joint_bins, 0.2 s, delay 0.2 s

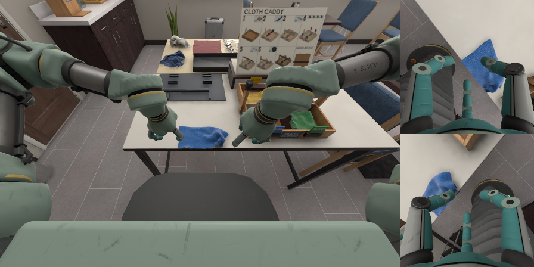R joints 114 40 -106 143 -121 91 66, 362 -152 143, 24 3 -97, -96 -16 -24, 54, tips 0 -35 147, 30 18 147, -31 17 147. L joints 104 33 -103 135 -131 97 72, 402 116 112, 27 -1 -96, 96 -4 27, 59, tips 0 37 147, 33 -19 147, -33 -19 147. Torso joints 352. Base. Head 0 54. Camera 99 0 527, 58 0 -81, 0 -100 0

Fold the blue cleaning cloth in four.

120 115 125 124 112 131 142 95 128 128 128 128 127 128 128 128 128 123 123 124 130 116 129 136 101 128 128 127 128 128 128 128 128 128 128 128 128 128 128 128
